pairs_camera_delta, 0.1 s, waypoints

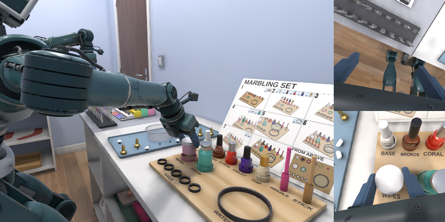R 76 102 678, 41 70 58, 71 15 -68, 48. L -409 -180 1081, 2 97 23, 67 16 -72, 110. Base. Camera 335, -1 -97 -23

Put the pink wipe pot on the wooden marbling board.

R: position x=+0 y=+2 z=+0 rotation rx=-0.1 ry=+0.1 rz=+0.1 grip=-9 | base forward=+0 left=+0 turn_left=+0.0
